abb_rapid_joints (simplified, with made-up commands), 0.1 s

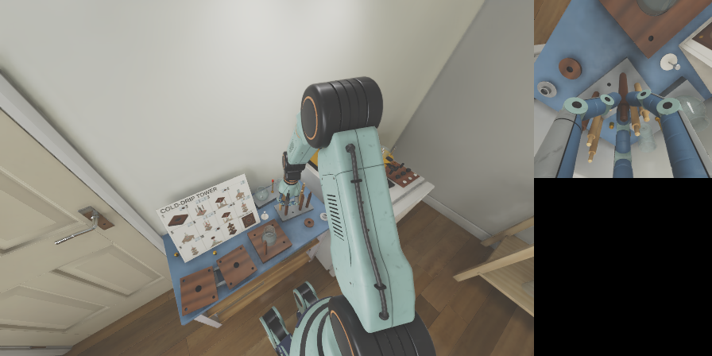R joints 22 30 110 8 30 -42, 403 -173 136, 0 0 -100, 97 24 0, 8, tips 0 -11 145, 11 6 145, -11 6 146. Torso joints 197. Base. Camera 44 167 811, 58 -37 -73, -54 -84 0
MoveAbsJ [21.7,30.3,110.5,7.9,29.7,-42.4], v10, fine, tool0;
g_MoveTo 7.8;
Set_thumb [0.0,-11.1,145.1];
Set_index [10.6,6.3,145.3];
Set_middle [-10.5,6.2,145.6];
Set_torso [197.3];
Set_base [0.0,0.0,0.0];

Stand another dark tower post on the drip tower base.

MoveAbsJ [19.6,27.3,112.1,6.9,30.8,-39.9], v150, fine, tool0;
g_MoveTo 28.6;
Set_thumb [0.0,15.7,126.2];
Set_index [-22.8,-12.5,115.1];
Set_middle [22.5,-12.8,115.5];
Set_base [-0.2,0.2,0.0];
